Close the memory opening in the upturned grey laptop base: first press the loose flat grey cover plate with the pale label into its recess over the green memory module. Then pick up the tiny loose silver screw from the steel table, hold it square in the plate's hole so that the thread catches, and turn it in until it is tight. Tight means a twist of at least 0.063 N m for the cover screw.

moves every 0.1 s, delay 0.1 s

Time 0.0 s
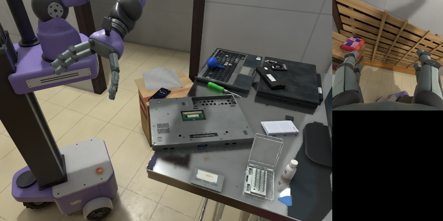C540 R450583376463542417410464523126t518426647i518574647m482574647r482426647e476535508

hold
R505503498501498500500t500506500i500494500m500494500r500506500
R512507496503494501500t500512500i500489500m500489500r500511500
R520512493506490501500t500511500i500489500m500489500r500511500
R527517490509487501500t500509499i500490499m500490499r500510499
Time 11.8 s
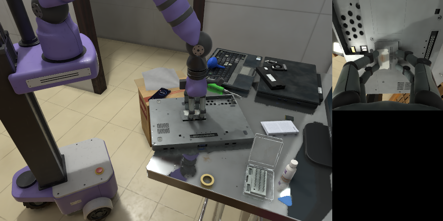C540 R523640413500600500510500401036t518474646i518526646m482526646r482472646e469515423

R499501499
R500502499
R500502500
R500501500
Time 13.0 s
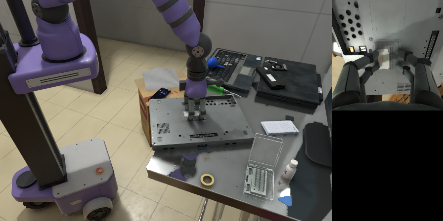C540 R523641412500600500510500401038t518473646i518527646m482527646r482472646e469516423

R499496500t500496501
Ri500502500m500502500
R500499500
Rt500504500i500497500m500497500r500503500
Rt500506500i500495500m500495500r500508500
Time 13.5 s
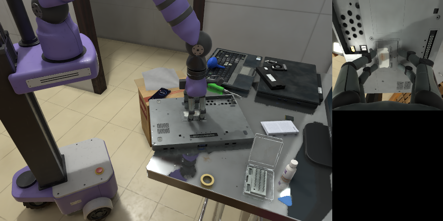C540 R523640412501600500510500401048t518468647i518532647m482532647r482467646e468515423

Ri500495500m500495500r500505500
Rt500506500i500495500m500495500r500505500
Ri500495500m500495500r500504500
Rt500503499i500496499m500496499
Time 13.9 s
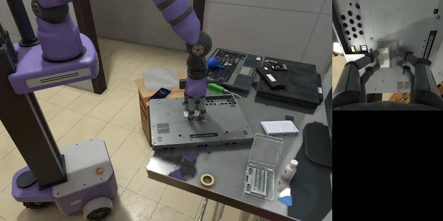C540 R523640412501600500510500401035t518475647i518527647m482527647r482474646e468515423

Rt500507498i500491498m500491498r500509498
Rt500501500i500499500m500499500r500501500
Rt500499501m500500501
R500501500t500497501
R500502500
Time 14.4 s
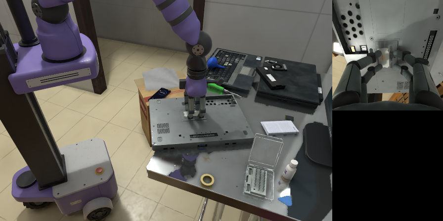C540 R523640412501600500510500401027t518479646i518522646m482522646r482478646e468515423

hold
hold
hold
R500502500
R500506500
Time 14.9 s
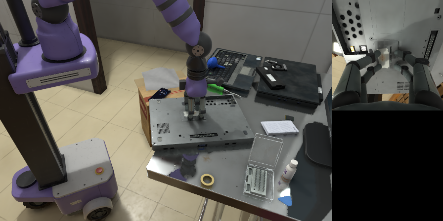C540 R523640412501600500510500401030t518477647i518523646m482523647r482477646e468515423

R500508500
R500509500
hold
Rr500500501
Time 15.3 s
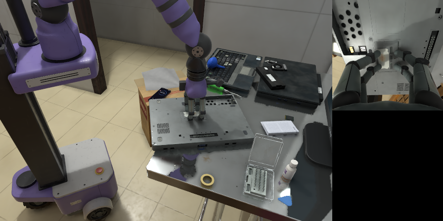C540 R523641412501600500510500401030t518477646i518523646m482523646r482477646e469516423

hold
Rt500499500
Ri500500501m500501501
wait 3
R499503500r500501502
R499498501
R499493500
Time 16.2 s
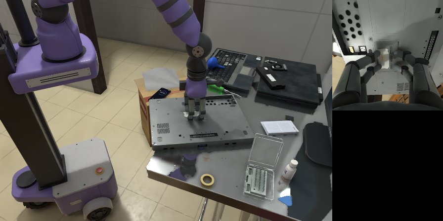C540 R523641412500600500510500401030t518477646i518523647m482523647r482477646e469516423

R500489500
R500492500r500500499
Ri500500499
hold
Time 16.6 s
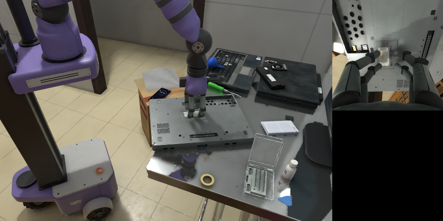C540 R523638412501600500510500401030t518477646i518523647m482523647r482478648e468513424

hold
Rr500499500
Rt500493503i500507503m500507502r500492502
Rt500480505i500524505m500523504r500477504
Rt500461503i500535503m500540502r500460502
Rt500459498i500541498m500540498r500460498
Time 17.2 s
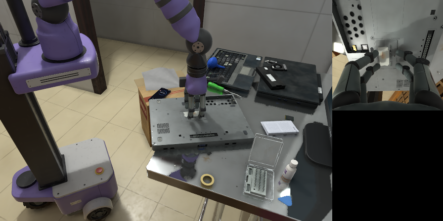C540 R523638412501600500510500401047t518468650i518531649m482531650r482469649e468513424

Rt500472495i500530495m500526496
Rt500487496m500515496r500485496
Rt500497499
Rr500496499
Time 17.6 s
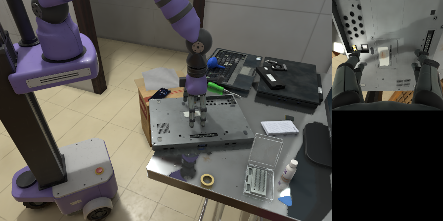C540 R523638412501600500510500401126t518428647i518571647m482570648r482430648e468513424

Rt500499500
R499499499t500507499i500496500m500496500r500504500
R498499494500500498500t500512499i500490500m500491500r500510500
R496498489500500495500i500488500m500489500r500511500
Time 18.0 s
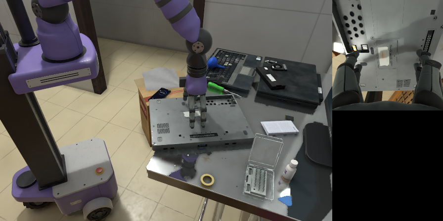C540 R523638412501600500510500401126t518429647i518572647m482573647r482427647e467513424

R493497484501500492500t500508500i500489500m500490500r500511500
R492497481501500491500t500506500i500489500m500490500r500511500
R492497479501500490500t500505500i500488500m500490500r500511500
R492497479501500490500t500505500i500488500m500490500r500511500
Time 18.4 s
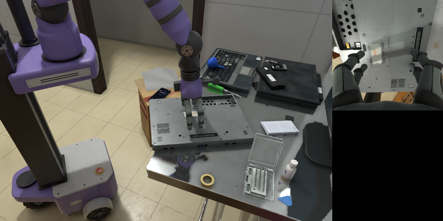C540 R520637405511599501510500400100t518442647i518558647m482559647r482442647e462511418

R491497478501500490500t500506500i500488498m500490500r500511500
R491497479501500490500t500507500i500488492m500490498r500511495
R492497479501500490500t500508500i500488487m500489494r500511491
R491498479502500490500t500508498i500488486m500488488r500512484
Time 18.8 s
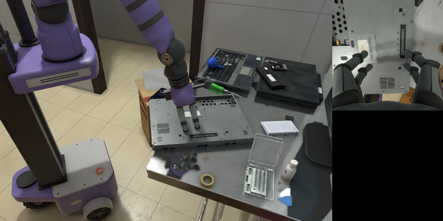C540 R517635396526597502510499401076t518449647i518542644m482547647r482456646e452509409

R491499479502500490500t500508494i500489491m500488485r500511488
R490499479501500490500t500508491i500490496m500490489r500510493
R491499480501499490500t500509488i500490499m500490495r500510498
R490501480501499490500t500511490i500488500m500490499r500511500
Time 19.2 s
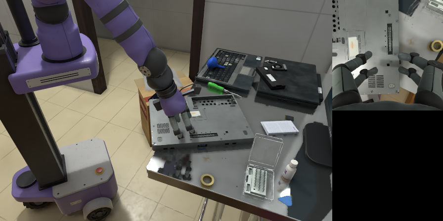C540 R514634387540592504510500401051t518460641i518527631m482531632r482471631e439512397

R489501479501500491500t500510493i500490500m500488500r500512500
R490501480501500491500t500508497i500495500m500489500r500505500
R490502480501500490500t500508499i500496500m500495500r500506500
R489502479501500490500t500510500i500498500m500496500
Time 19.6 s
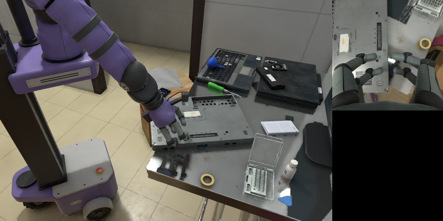C540 R510634378552585506511500401027t518473631i518516631m482518631r482483631e423519385

R489501480501500490500t500506500i500499500m500499500r500501500
R489502480501500490500t500501499i500496498m500494498r500505498
R489502480501500490500t500502500i500499500m500499500r500501500
R491503481501500491500t500501500i500499500m500499500r500501500
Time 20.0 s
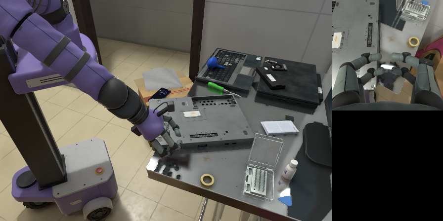C540 R506635369564576507511500401017t518481631i518514630m482514631r482486631e405531376

R493506483501500492500t500504499i500497499m500497499r500503499
R496510486501500493500t500504500i500501500m500501500r500499500
R500512493
R504512498
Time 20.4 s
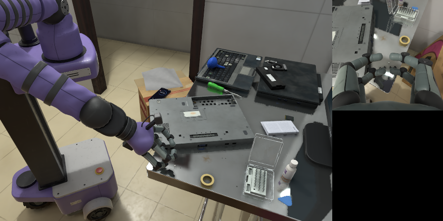C540 R503637361573568508511500401011t518484630i518511630m482512630r482488630e392546372

R506512501
R505512500
R503509500
R502506501
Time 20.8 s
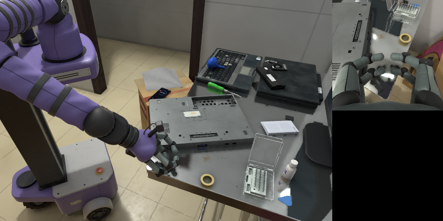C540 R505643361573567508511500401012t518486631i518513630m482514630r482486631e394551371

hold
hold
hold
R501501500500500496500
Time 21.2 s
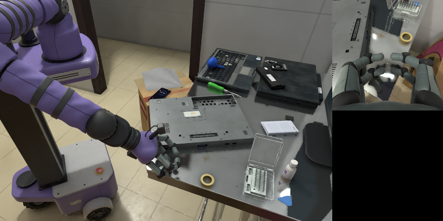C540 R506644361573567508511500401012t518486631i518514630m482514630r482486631e394553371

R503502500501500492500
R503502500501500487500
R504502501501499485500
R503502501501500486500
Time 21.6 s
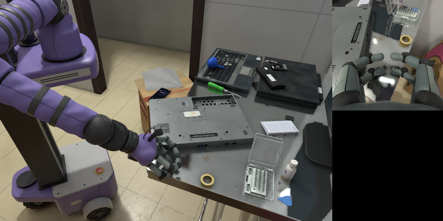C540 R507645361580559509511500401012t518486631i518514630m482514630r482486631e387564371

R503503500501500489500
R502503500500500494500
R501503501500500498500
hold
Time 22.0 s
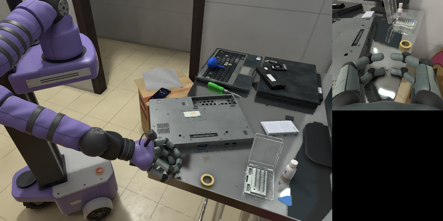C540 R508646361589545510511500401012t518486631i518514630m482514630r482486631e379583374

hold
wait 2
Rt500505500i500496500m500495500r500505500
hold
Ri500495500r500505500
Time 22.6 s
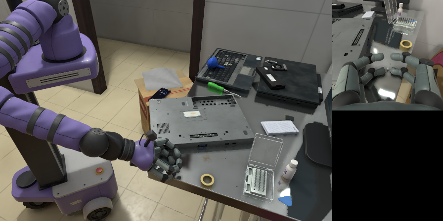C540 R508646362589545510511500401010t518487631i518513630m482513630r482487631e379583374

Rt500504500i500495500m500495500r500505500
Ri500495500m500495500r500505500
Rt500504500i500495500m500495500
Rt500500499i500499500m500499499r500502499
